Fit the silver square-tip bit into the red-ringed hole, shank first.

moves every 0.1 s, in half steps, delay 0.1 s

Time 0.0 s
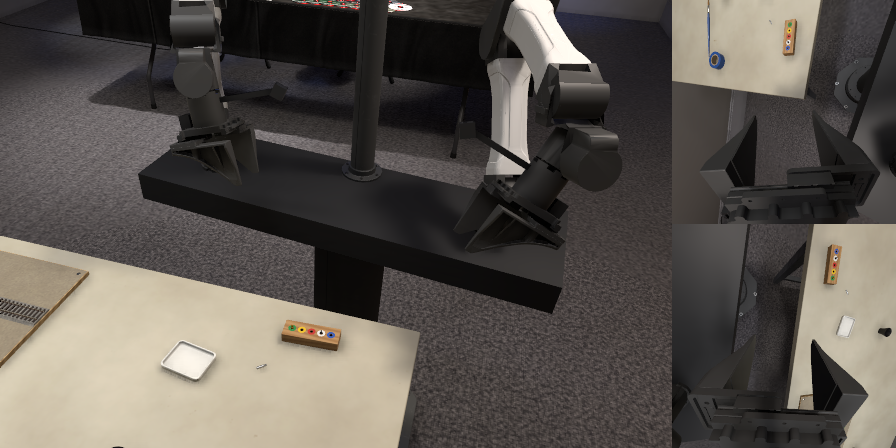C537 R469624446521591465473471408075 L551623400452585477500527596075

hold
L492500497497508497500
L479500492492520493500
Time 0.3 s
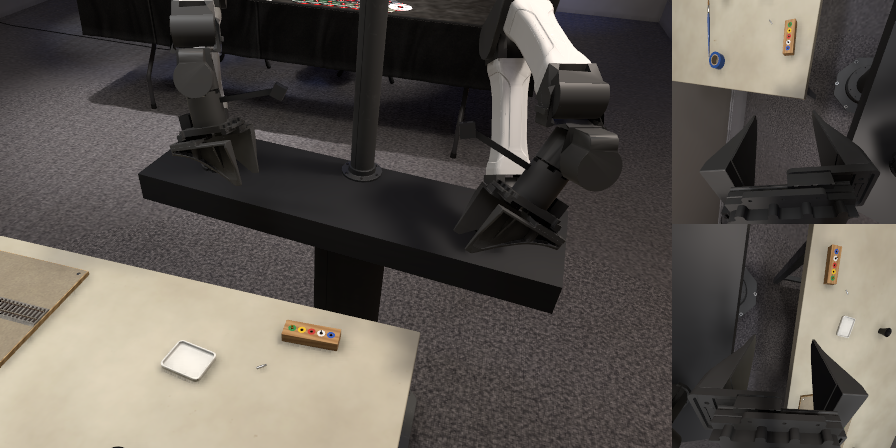C537 R469624446521591465473471408075 L551623400452585477501527596075

L465502485488534487500
L451504482485546484492
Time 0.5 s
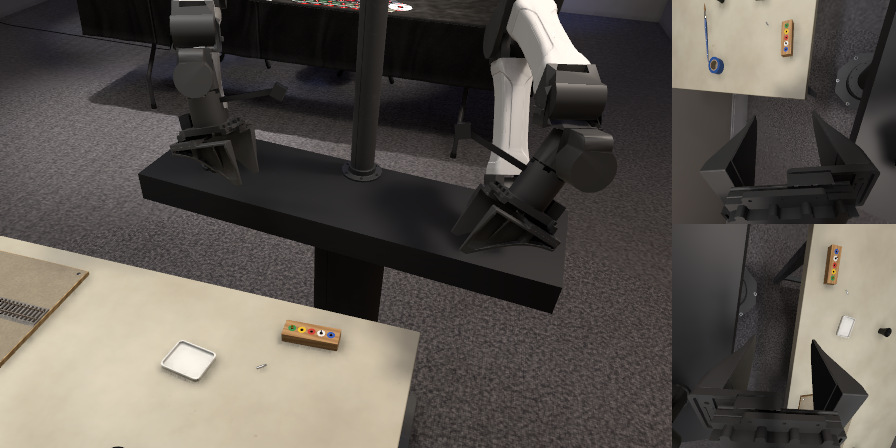C537 R469624446521591465473471408075 L549623400453586478509529595075

L442506479481554482500
L434510478479558482493
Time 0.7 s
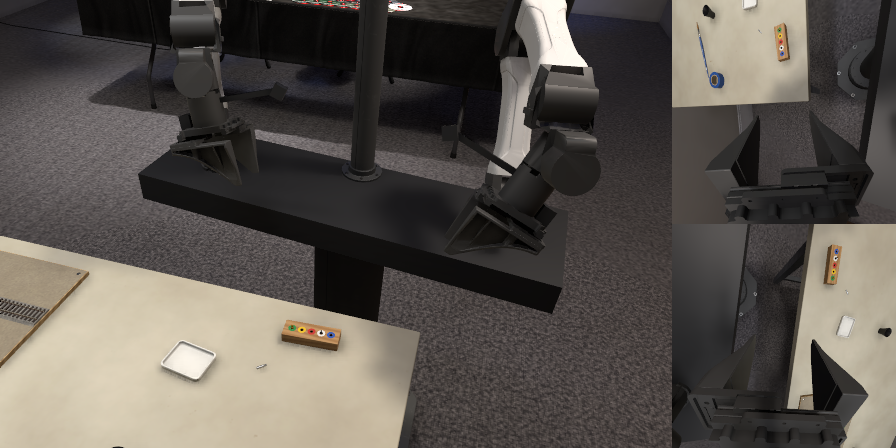C537 R469624446521591465473471408075 L544623398455587482526533591067

L428514476479558482500
L423520476481558482492
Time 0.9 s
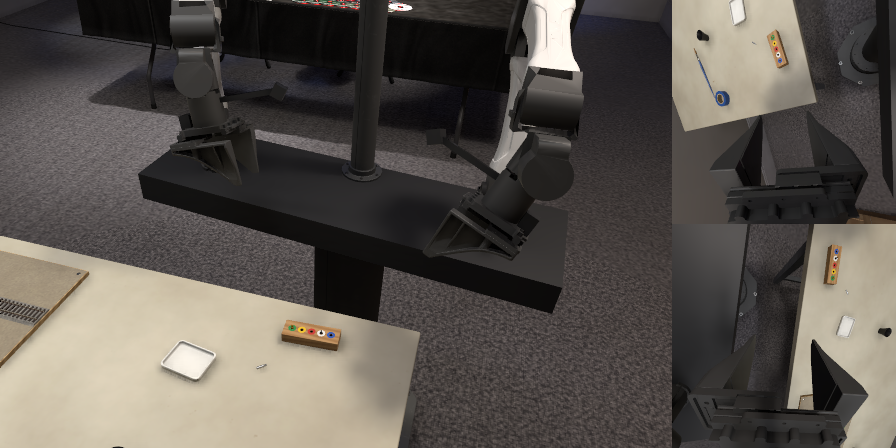C537 R469624446521591465473471408075 L538624396456589484544536582060

L422522476480558484500
L421526477480560484492
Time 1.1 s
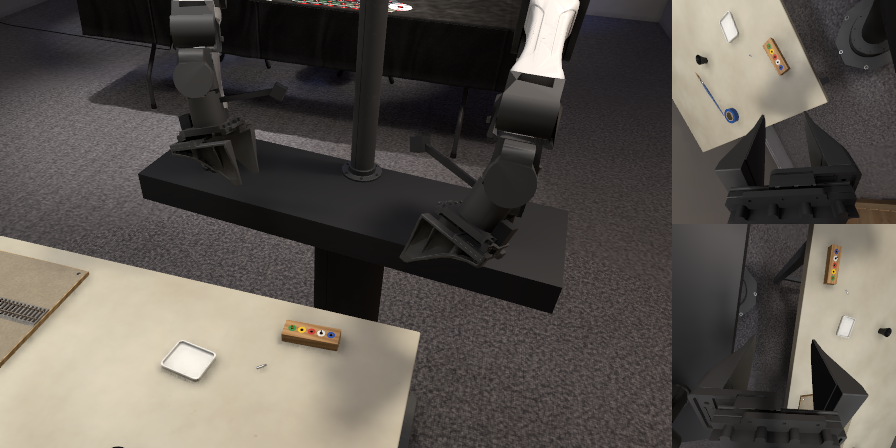C537 R469624446521591465473471408075 L530626394459590487561538569052

L419528477480562484500
L419530477480560484493
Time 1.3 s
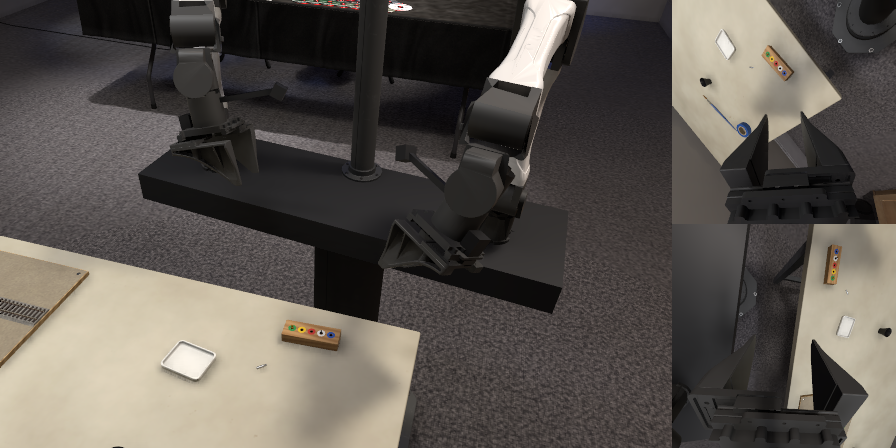C537 R469624446521591465473471408075 L523628392461591489575539553044

L419534477482560485500
L422536480482560485492
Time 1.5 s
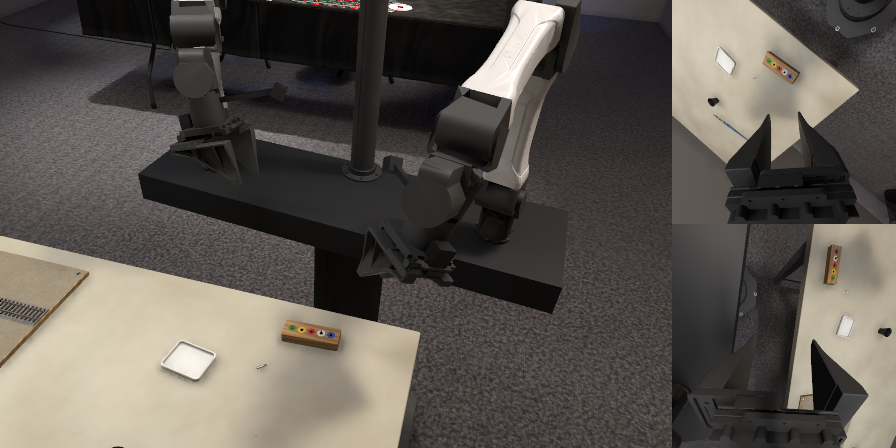C537 R469624446521591465473471408075 L516631390464593491586537535037

L424540481482562485500
L426540481482562485493
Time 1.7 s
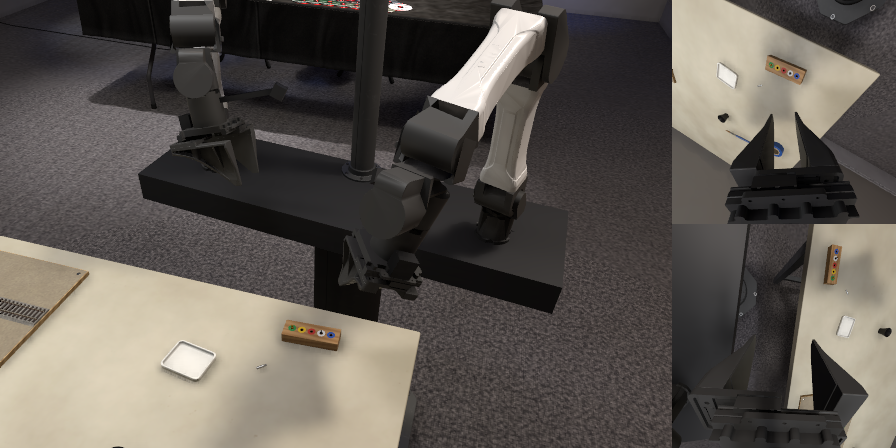C537 R469624446521591465473471408075 L508634387466594492593535515029

L428542482483562487500
L428542480483562487492
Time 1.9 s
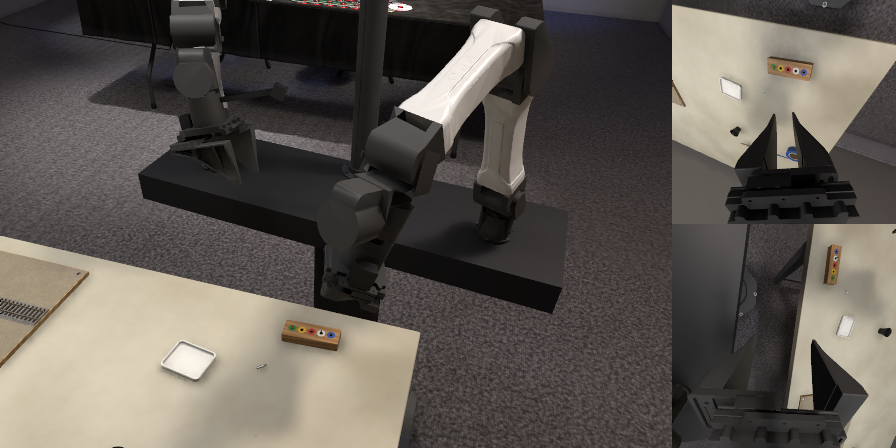C537 R469624446521591465473471408075 L502638386469595493595531494022

L434544482483562487500
L438546484483562487500
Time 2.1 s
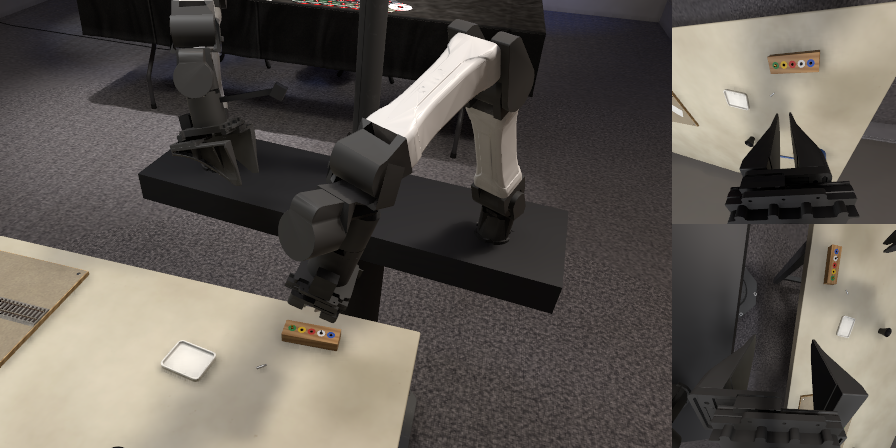C537 R469624446521591465473471408075 L495642383471596494593526473014

L443548486483562487500
L447548487483562487500
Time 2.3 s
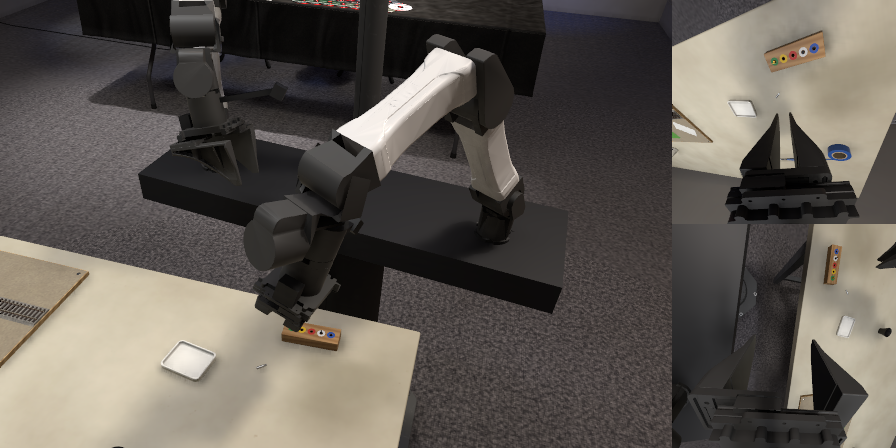C537 R469624446521591465473471408075 L489646382473596494586521454014

L453546489483562487500
L460546492483560487500
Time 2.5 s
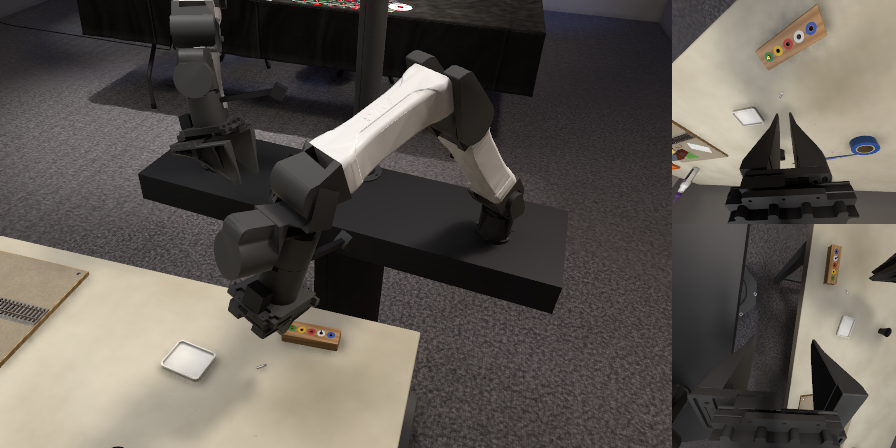C537 R469624446521591465473471408075 L484650380476597493576515436014

L467542492485554488500
L472538494486548491500
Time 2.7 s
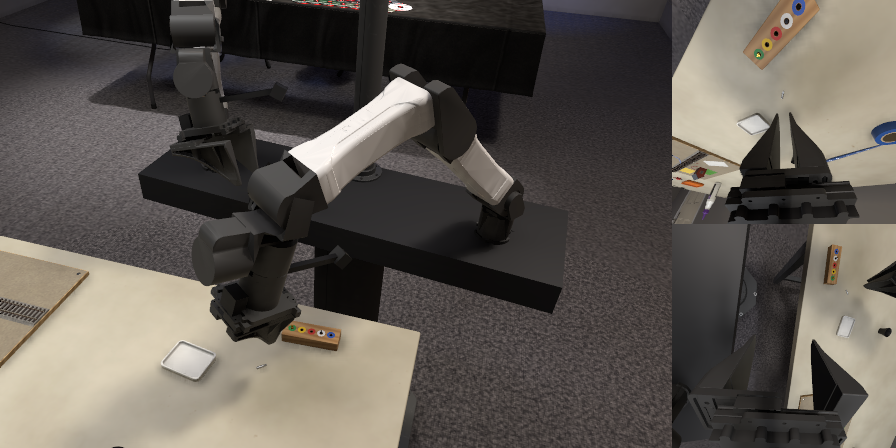C537 R469624446521591465473471408075 L481654379478597492562508422014

L477534494489540494500
L481534495491530495500
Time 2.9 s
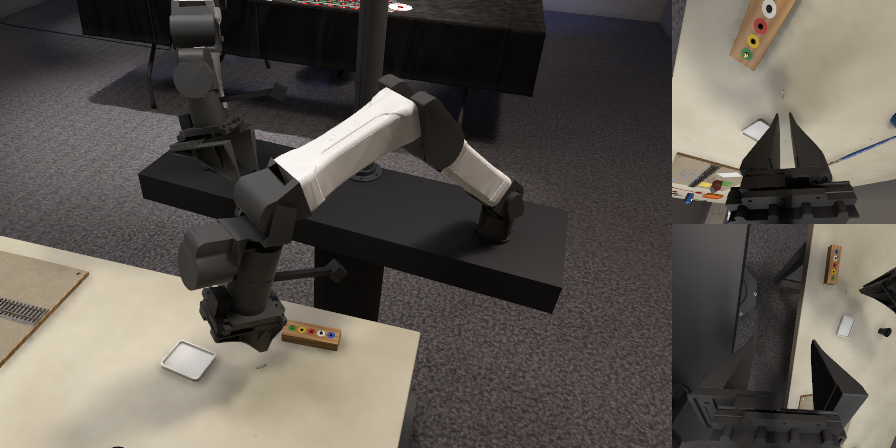C537 R469624446521591465473471408075 L478657379480598492550503414014

L486534497495518496500
L491536501
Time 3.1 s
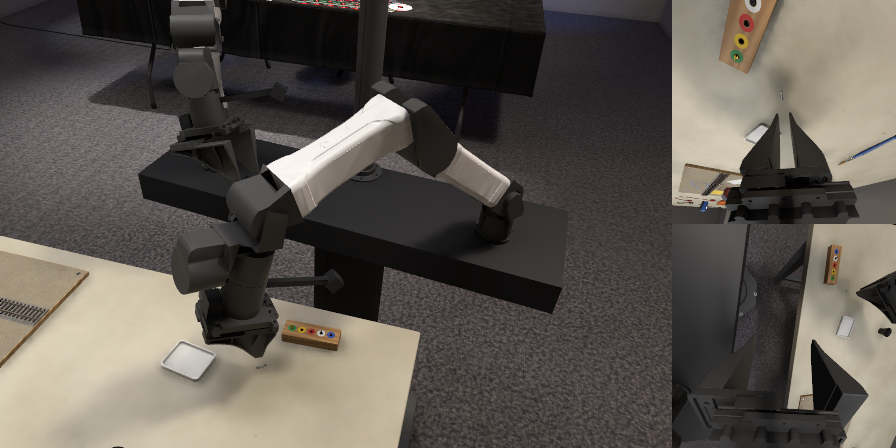C537 R469624446521591465473471408075 L477660378480598491542500409014

L497530503
hold
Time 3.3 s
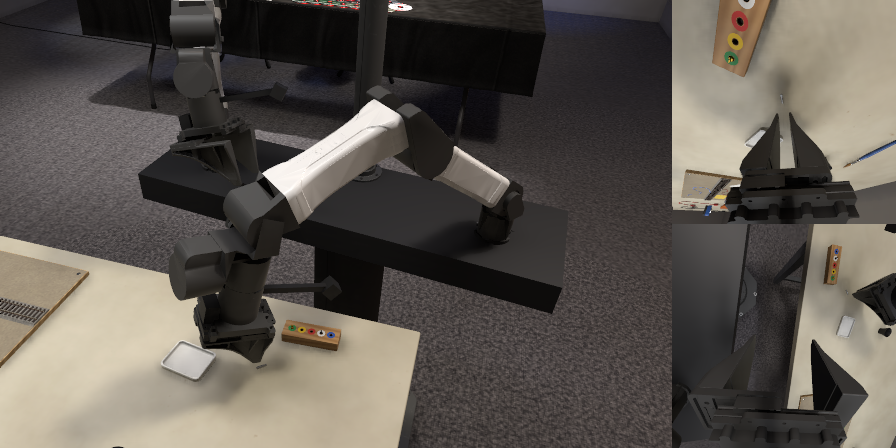C537 R469624446521591465473471408075 L476662378480598491541500409014

hold
hold
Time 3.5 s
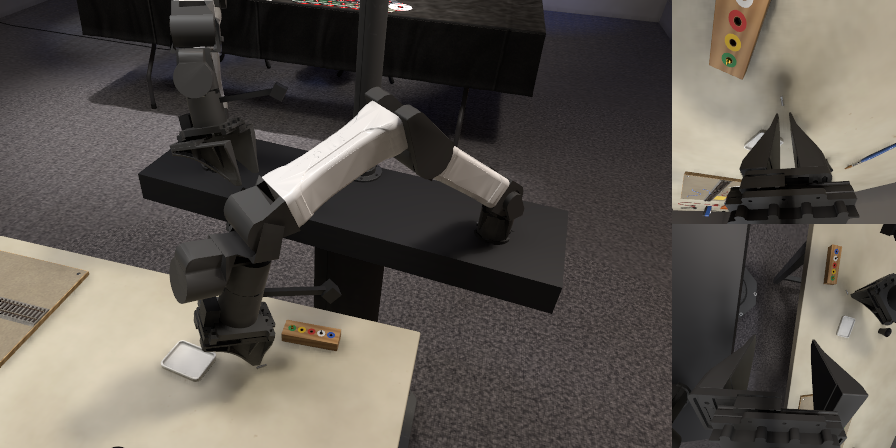C537 R469624446521591465473471408075 L476663378480598491541500409014

L503518503501498496500
L505528504501496496500
L504530506501494498500
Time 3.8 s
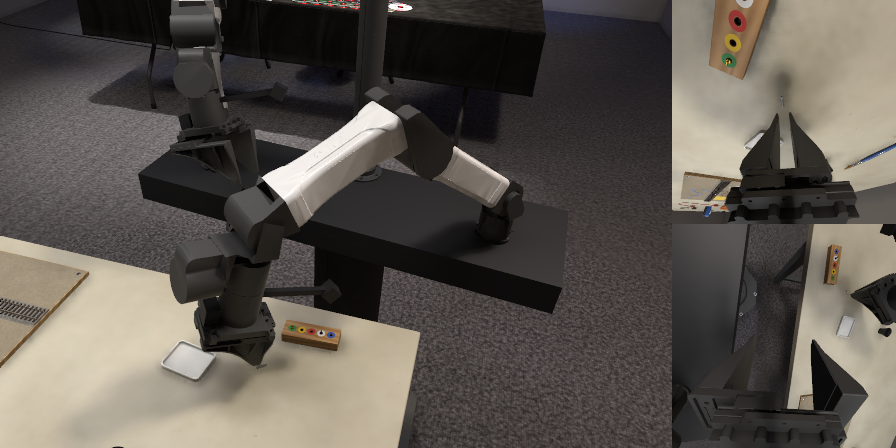C537 R469624446521591465473471408075 L476664378481598491541500409014

L501526504501494498500
L501520503
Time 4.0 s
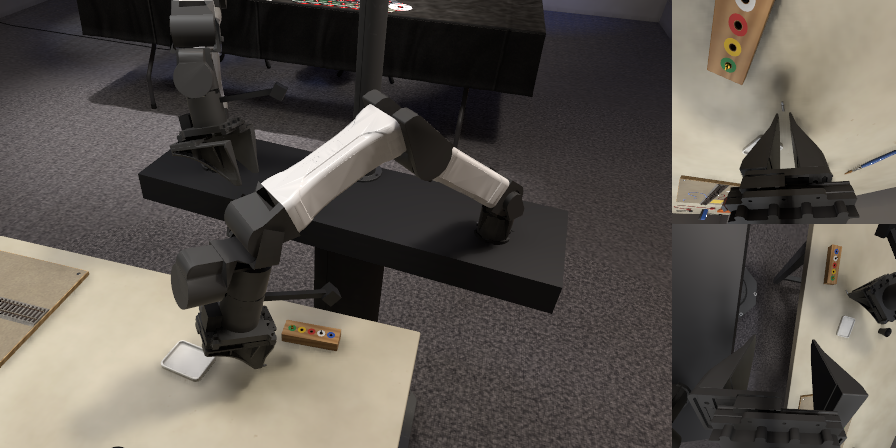C537 R469624446521591465473471408075 L477666379481598491543500410014

L497514503501498498500
L498510499
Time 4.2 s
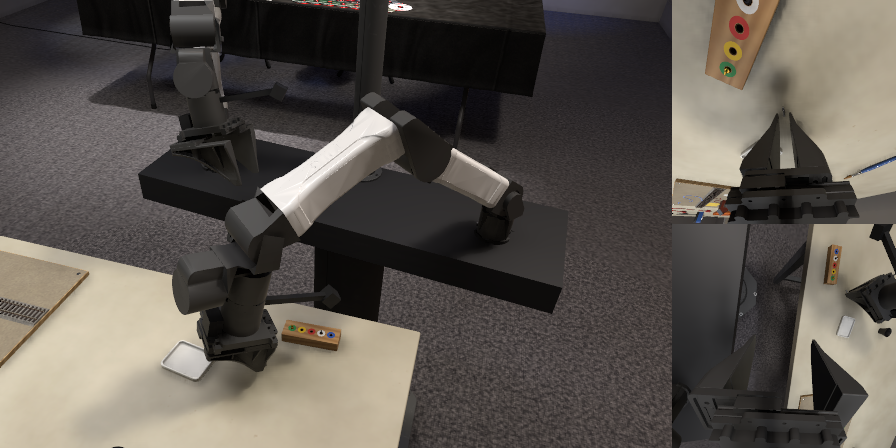C537 R469624446521591465473471408075 L477668379482598491545500410014

L498510499500498500500
L500510500500498500497
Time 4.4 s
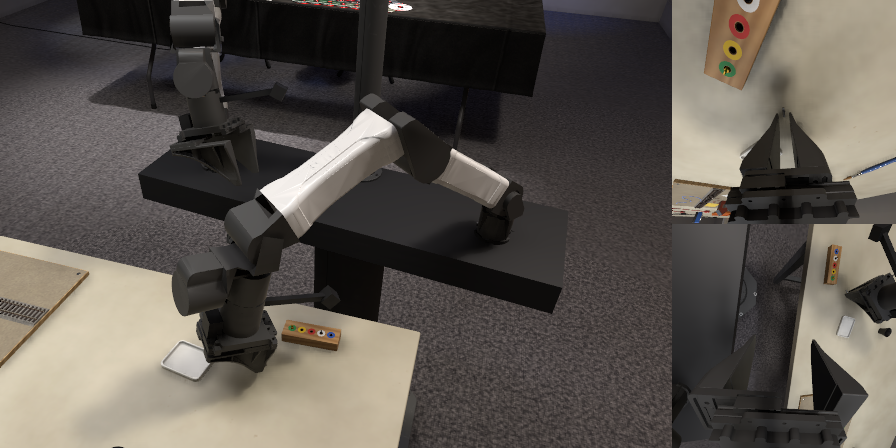C537 R469624446521591465473471408075 L477668379482598491545500411014

hold
L503512499501498498497
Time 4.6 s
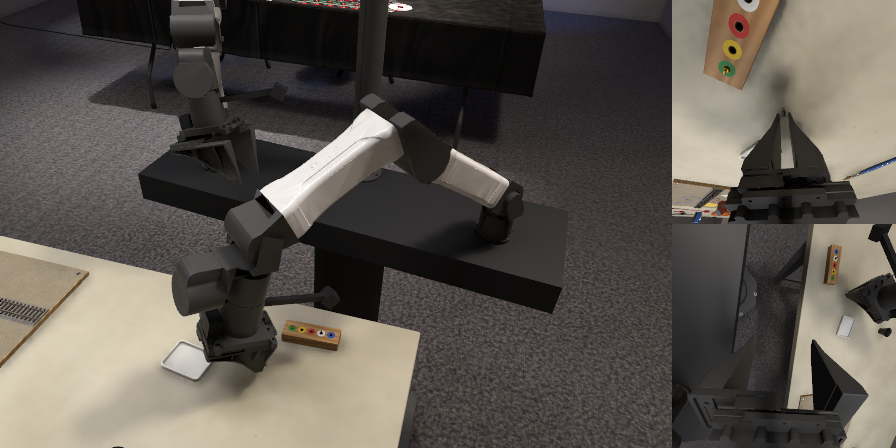C537 R469624446521591465473471408075 L476668379482598491545500411011

hold
L499510504500500500497
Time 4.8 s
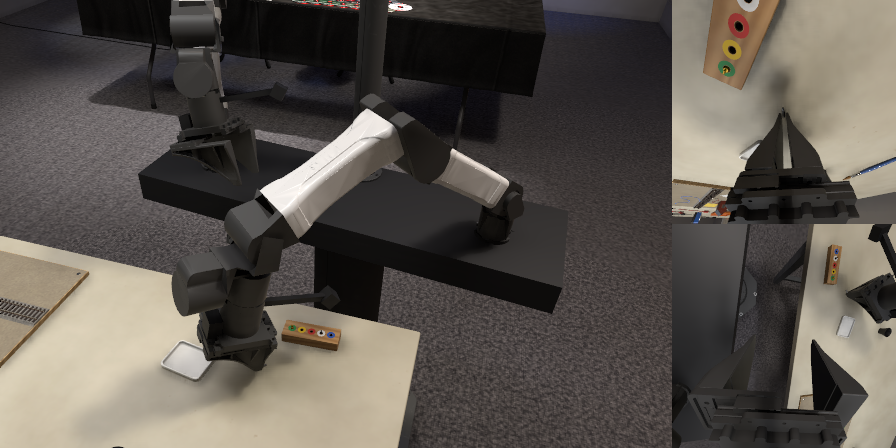C537 R469624446521591465473471408075 L477668378482598491546500411006

hold
hold
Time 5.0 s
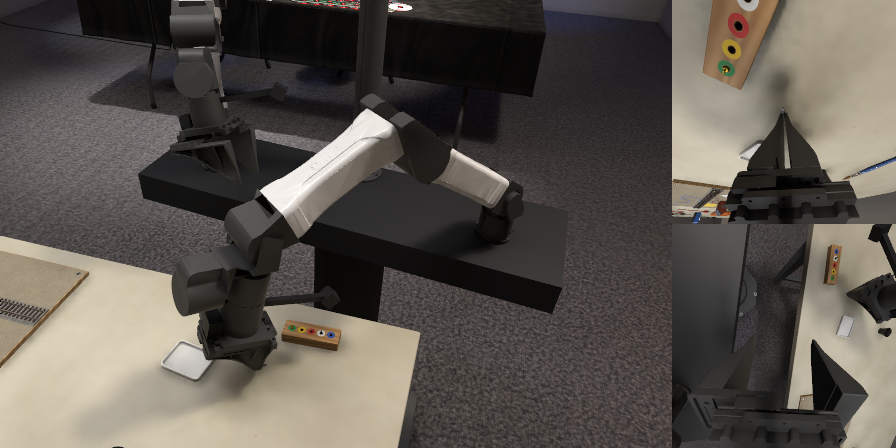C537 R469624446521591465473471408075 L476668379482598491545500411003

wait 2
L501510503501500498507
hold
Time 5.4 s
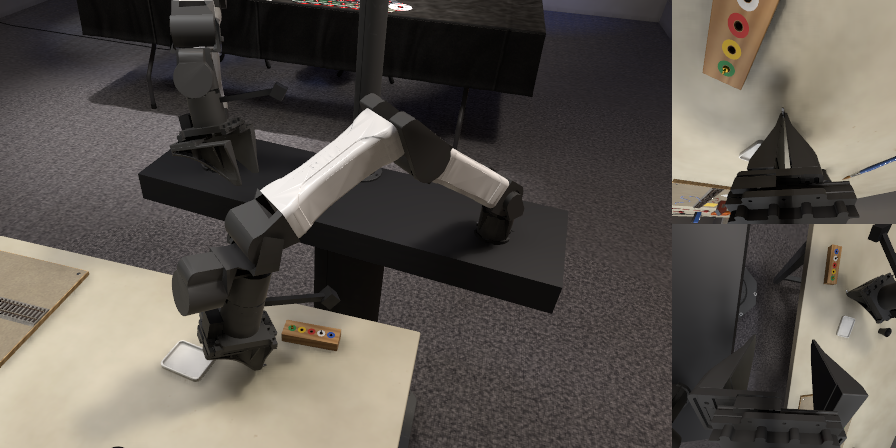C537 R469624446521591465473471408075 L477668379482598491545500411003

hold
hold
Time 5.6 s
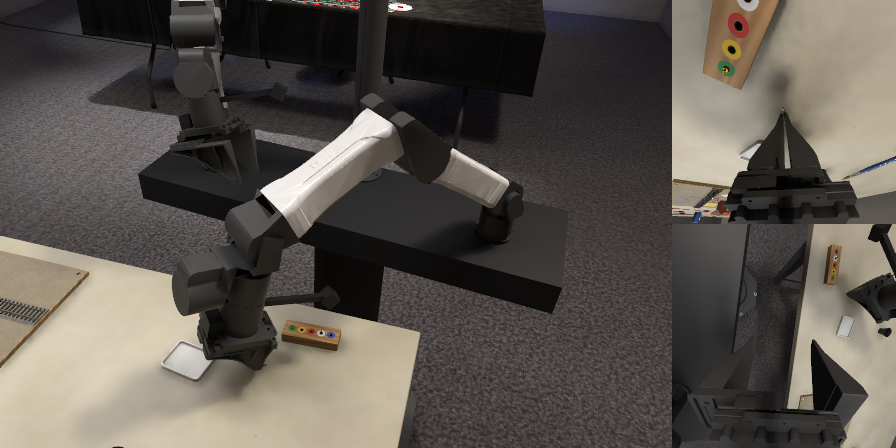C537 R469624446521591465473471408075 L477668379482598491545500411003

hold
R501500498495488502500 L501488503504494501500
R502500494490474505500 L502470501508488503500
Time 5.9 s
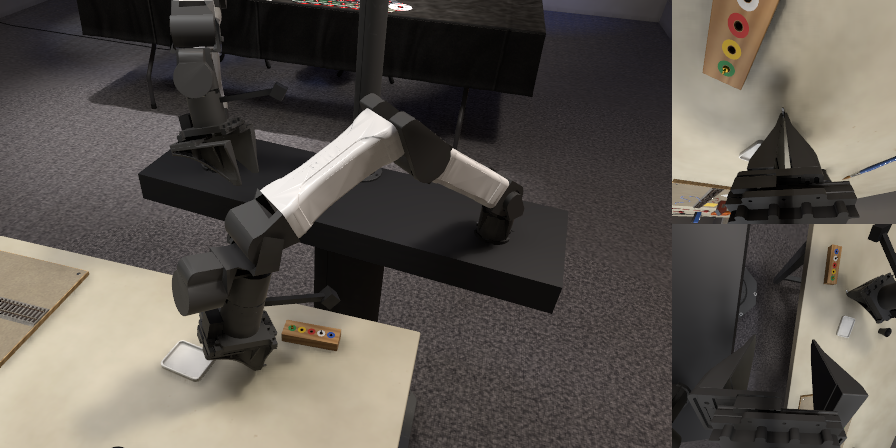C537 R469624446521591465474471408075 L477668379482598491546500411003

R502500488486458510500 L502462505515476505500
R504500484483450513492 L504462501521464508500
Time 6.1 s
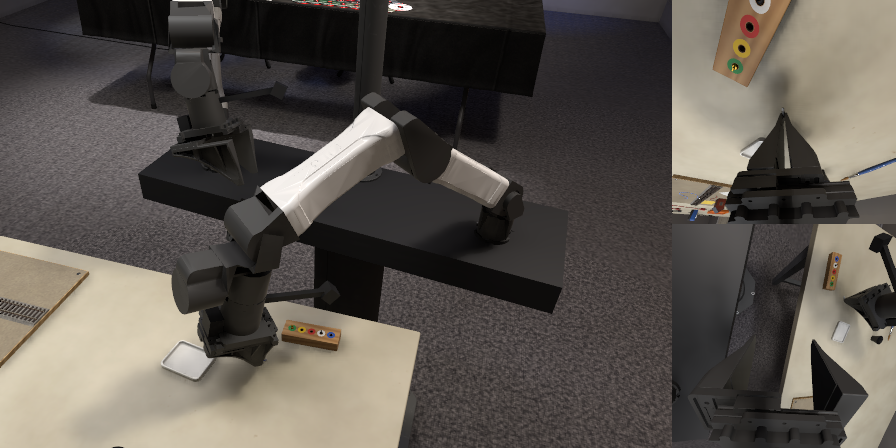C537 R469624445523590464484467407075 L477666379482598493550503413003

R506498477480444514500 L506458502528452510500
R509498469476442513493 L508450503530448511500
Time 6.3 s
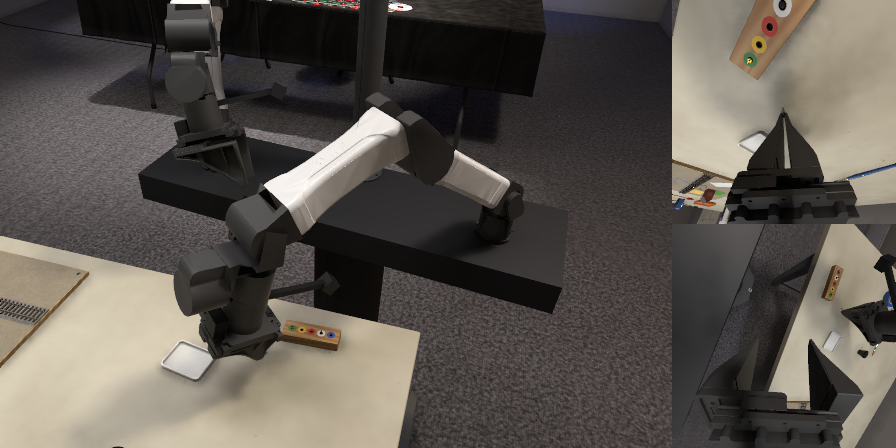C537 R469624444525590463502462408067 L478663380480598499560511421003

R512500462476442514500 L510454508533446508500
R513500458476442514492 L514460514536444507500
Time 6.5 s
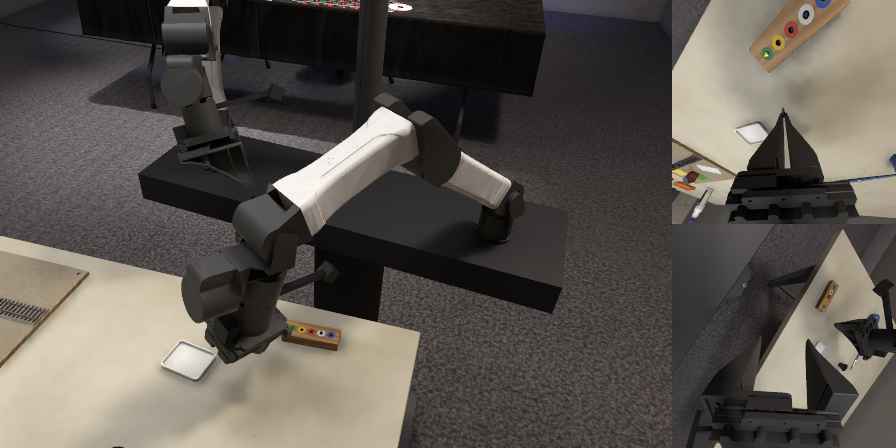C537 R470624441529588462522455413060 L479659380477597505573521434003

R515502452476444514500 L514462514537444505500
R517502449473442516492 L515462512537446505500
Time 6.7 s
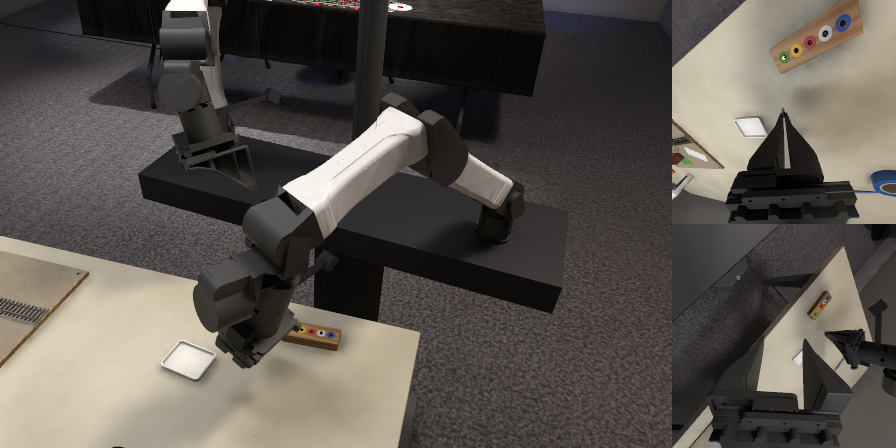C537 R472625437531586461540451423052 L480656382474596513583529452003

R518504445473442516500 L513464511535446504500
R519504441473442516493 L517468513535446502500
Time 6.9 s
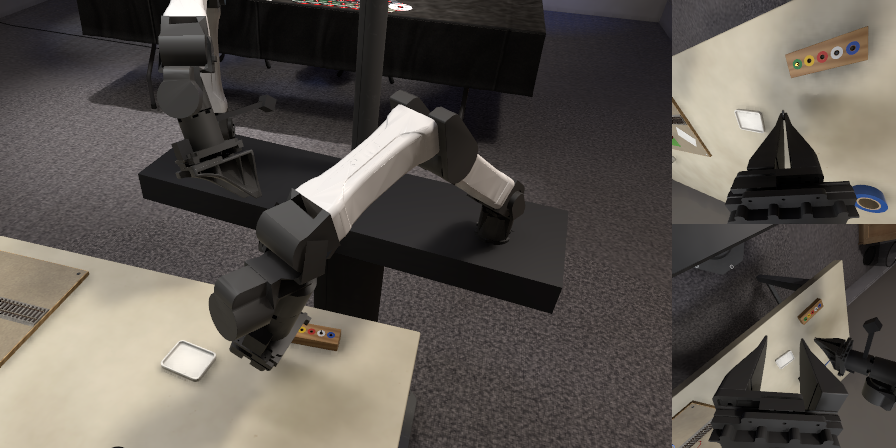C537 R473625432534585459556447436044 L481653383470594519589534471003

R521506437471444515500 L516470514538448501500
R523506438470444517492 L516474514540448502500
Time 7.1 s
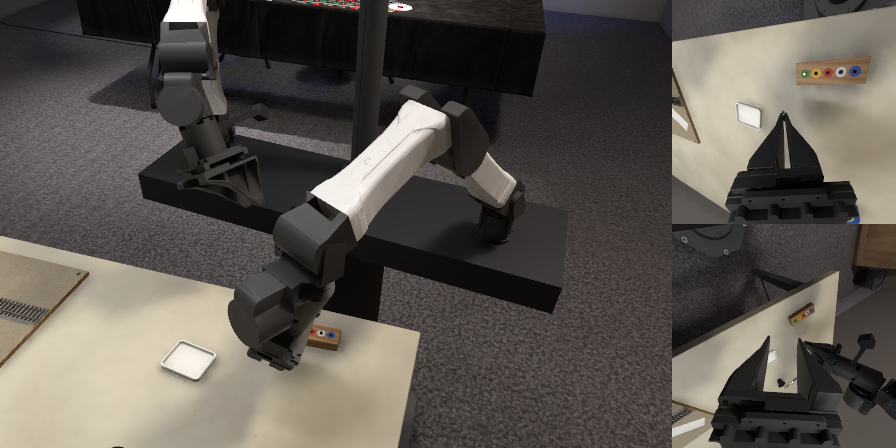C537 R475626427538583459569445453037 L483651384466591524593537491003

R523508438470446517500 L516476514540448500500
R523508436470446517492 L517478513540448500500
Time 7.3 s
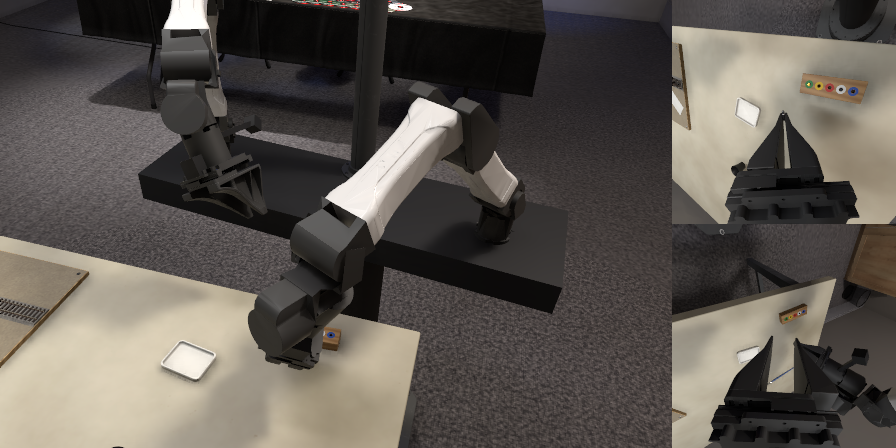C537 R477626421540581458579446472029 L484649386461587530592537512003

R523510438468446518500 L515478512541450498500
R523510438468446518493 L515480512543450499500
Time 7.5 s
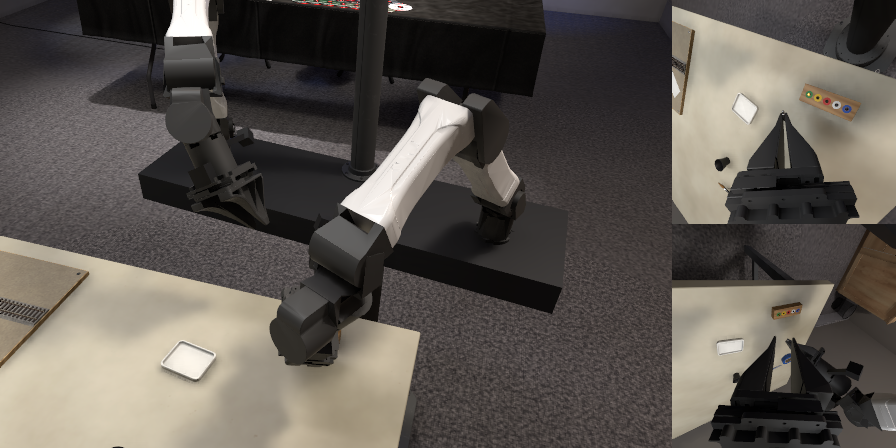C537 R479627415543579457585449491021 L486648387457583534589533532003

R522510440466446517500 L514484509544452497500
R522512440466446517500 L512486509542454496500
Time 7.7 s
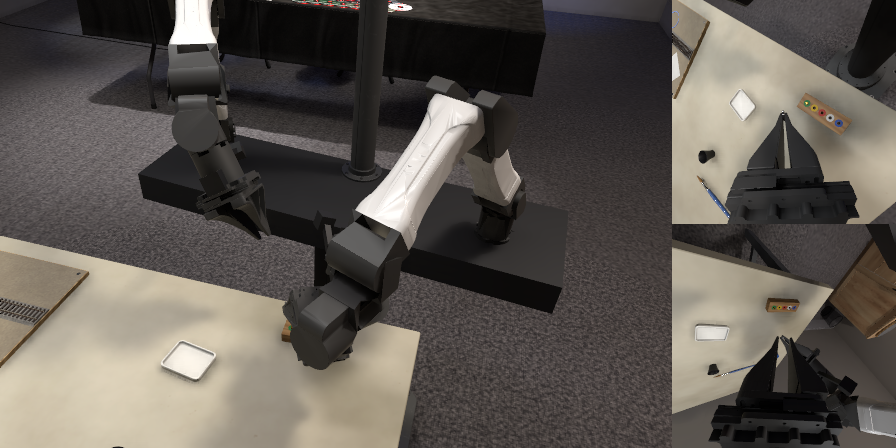C537 R480628409546577457588454512014 L487646388452579539582526550003

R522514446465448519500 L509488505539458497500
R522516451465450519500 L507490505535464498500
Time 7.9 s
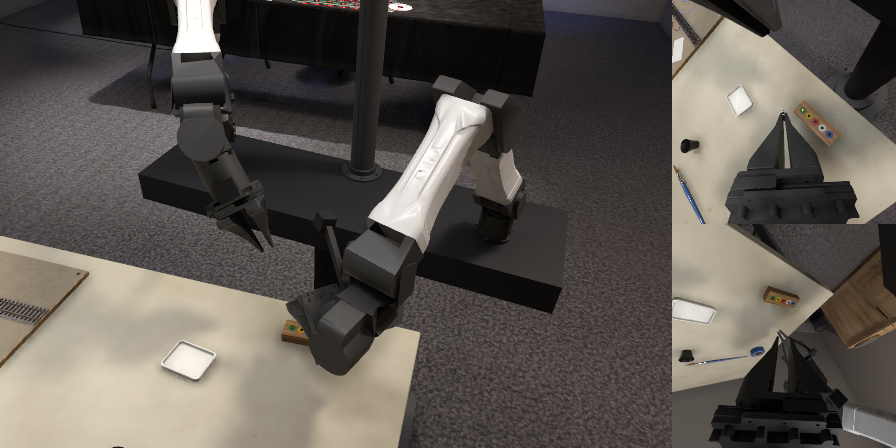C537 R482630404549575456587462532014 L488646389447574542574517565003

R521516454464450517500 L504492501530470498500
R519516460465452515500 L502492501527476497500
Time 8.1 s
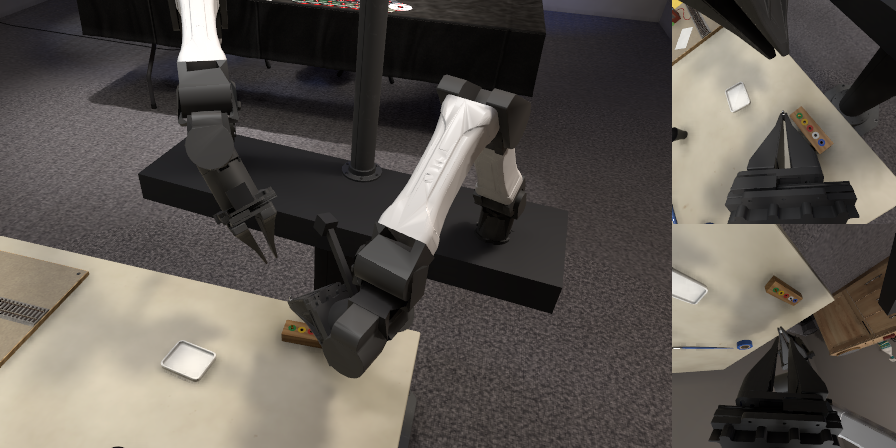C537 R484631399551574456582472549014 L489645389443570544567508574003

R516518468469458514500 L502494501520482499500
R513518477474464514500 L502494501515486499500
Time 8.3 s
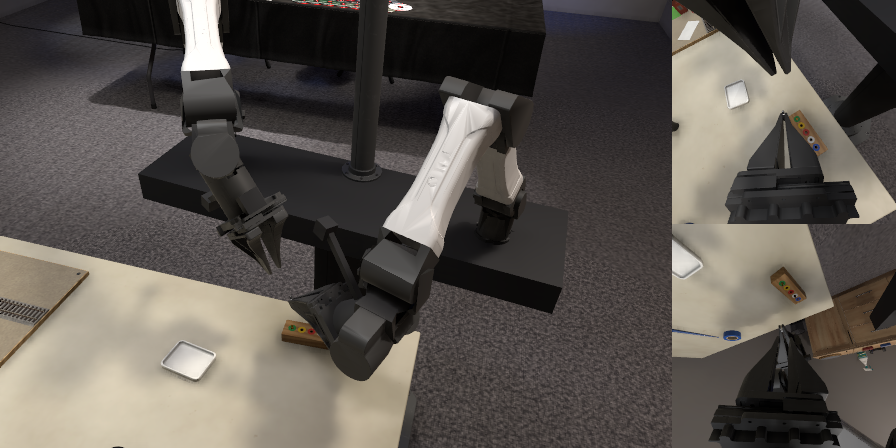C537 R485633396555571456575482564014 L489645390441567545561501579003

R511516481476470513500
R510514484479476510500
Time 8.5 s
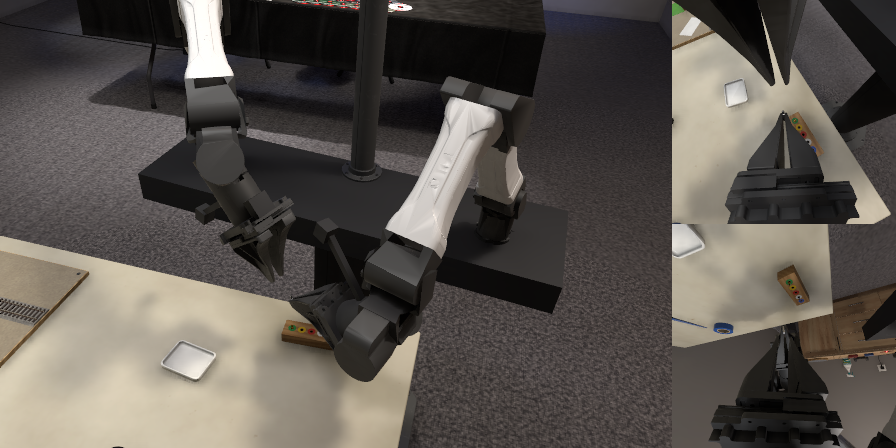C537 R486634394556570456568491573014 L489645390439565546558497581003

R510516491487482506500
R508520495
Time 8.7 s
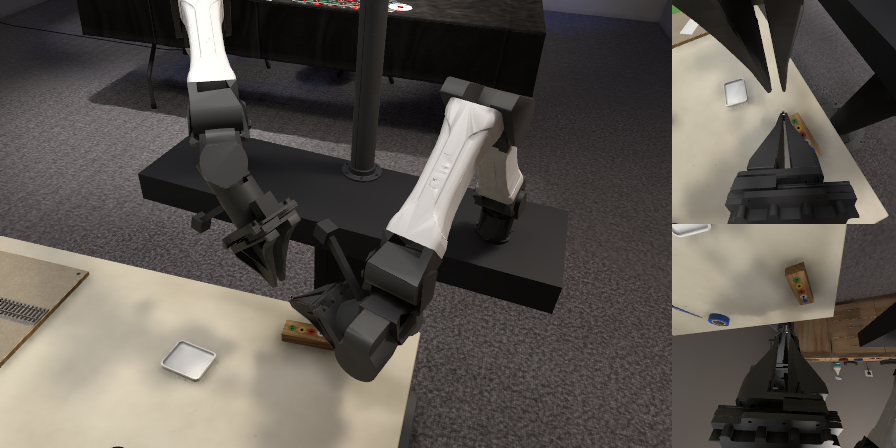C537 R487635392557569455563499578014 L489645390439565546558496582003

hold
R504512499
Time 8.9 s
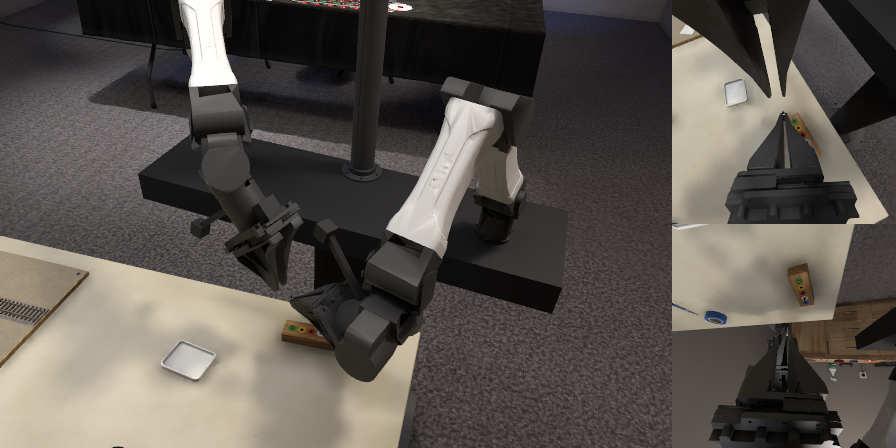C537 R488636392558569456561500579014 L489645390439565546558496582003

R504506501500498500500
hold
hold
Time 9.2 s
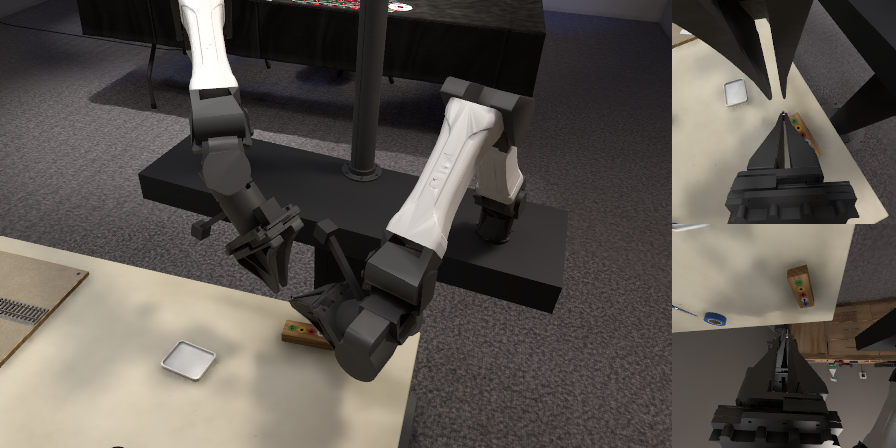C537 R488637392558569456561500579014 L489645390439565546558496582003

R509506499
R515506499498500499500
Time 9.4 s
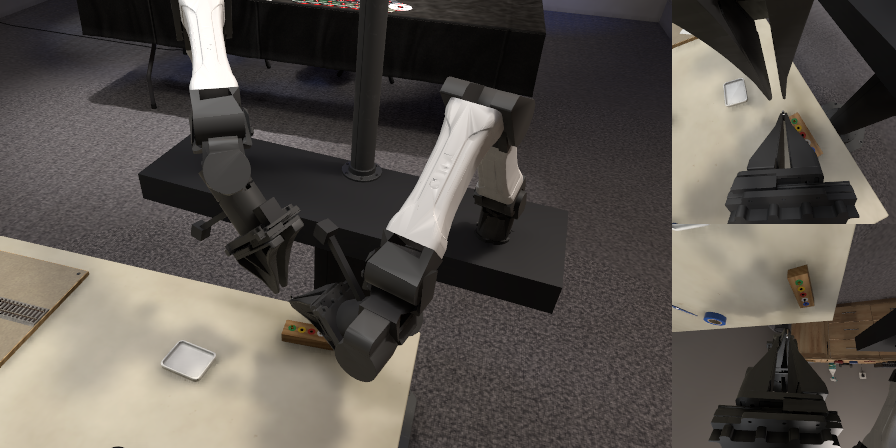C537 R488637392558569456561500579014 L489645390439565546558496582003

R518508498496500499500
R515510495496500499500
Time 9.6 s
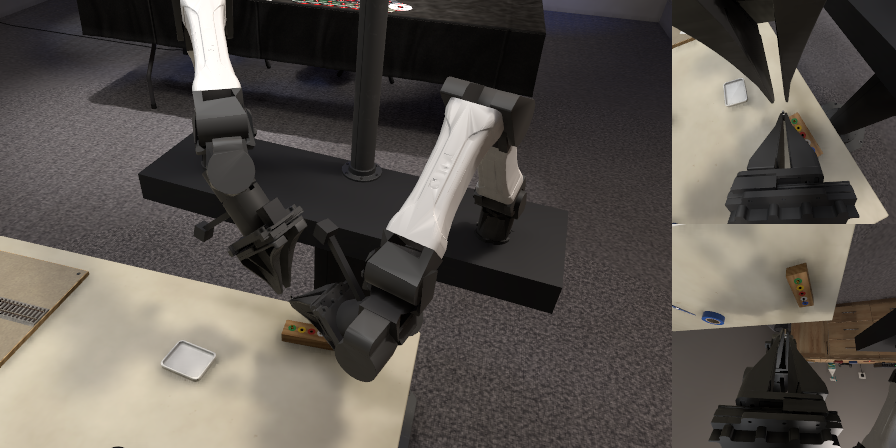C537 R489637392558568455561501580014 L489645390439565546558496582003

R510512495
R510512497498498499500
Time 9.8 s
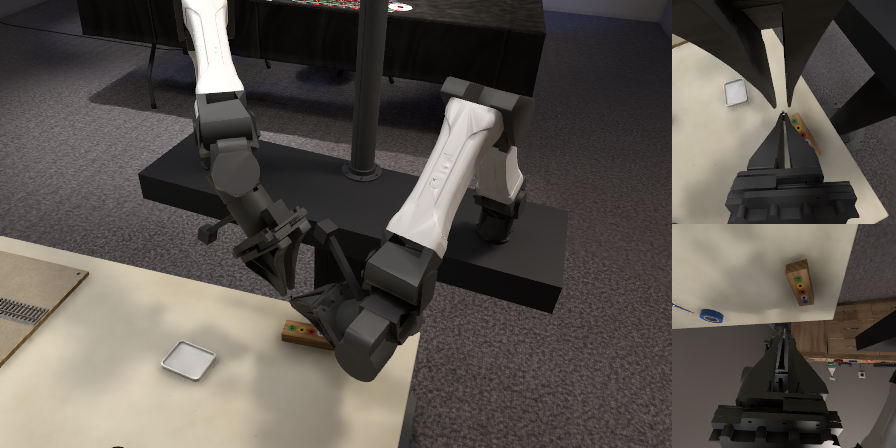C537 R491638391558567455560501580014 L489645390439565546558496582003

R507514498498498499500
R505514498
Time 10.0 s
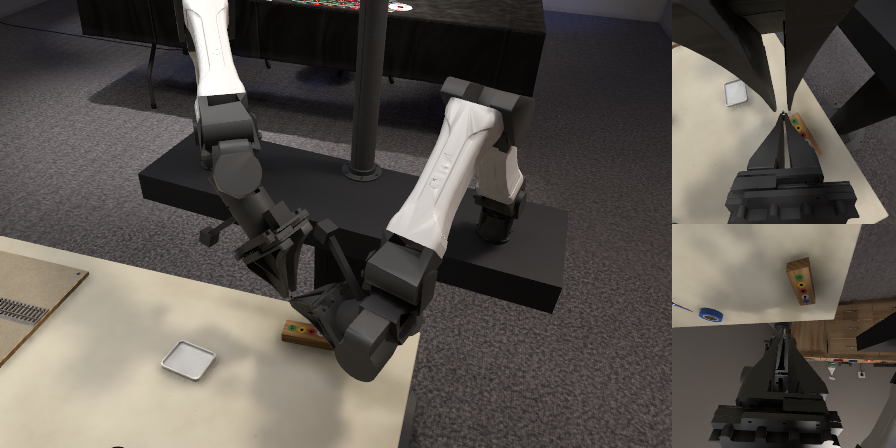C537 R491638391559567454560502580014 L489645390439565546558496582003

R504512499
R504510501
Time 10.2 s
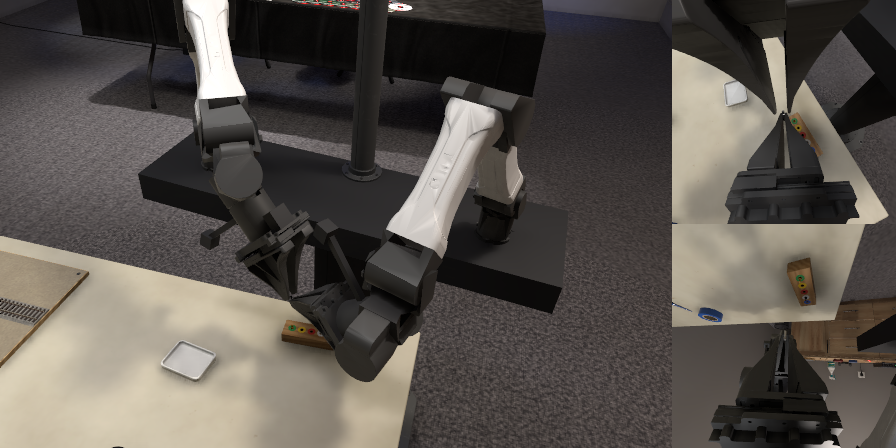C537 R492639390559566454560502580014 L489645390439565546558496582003

R504508501
hold
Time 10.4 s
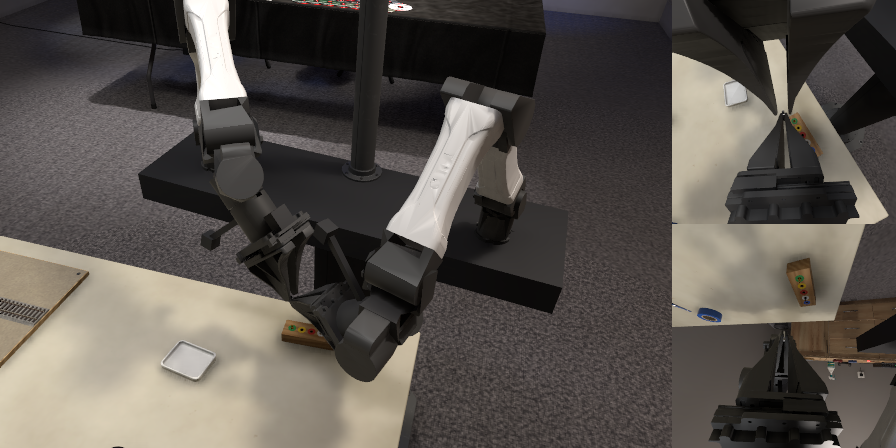C537 R492639390559566454560502580014 L489645390439565546558496582003

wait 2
R502508501500500500497
hold
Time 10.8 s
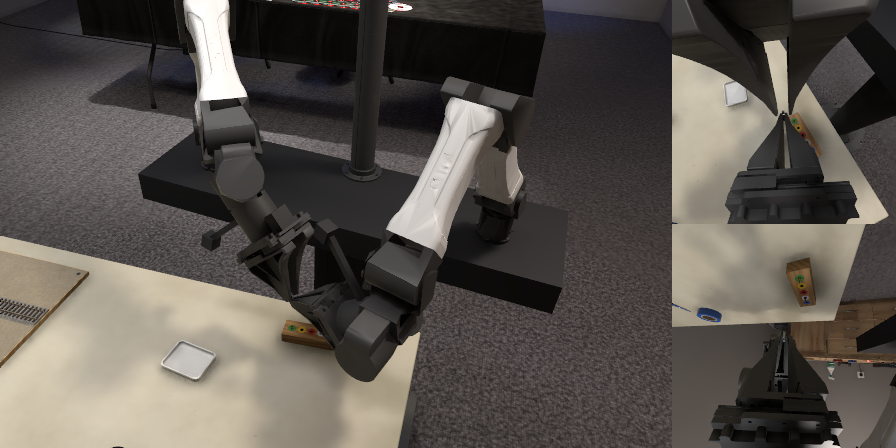C537 R492639390559566454560502580014 L489645390439565546558496582003

R501508503502500501497
hold
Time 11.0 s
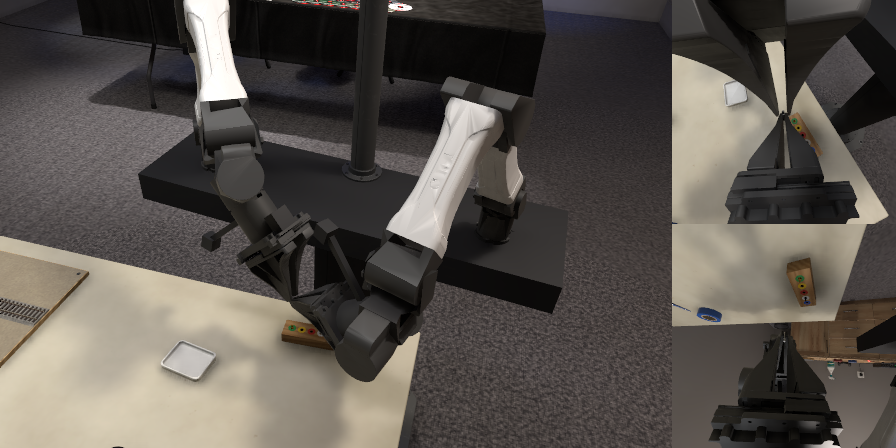C537 R492639390559566454560503580011 L489645390439565546558496582003

hold
hold
R501506503502500501497
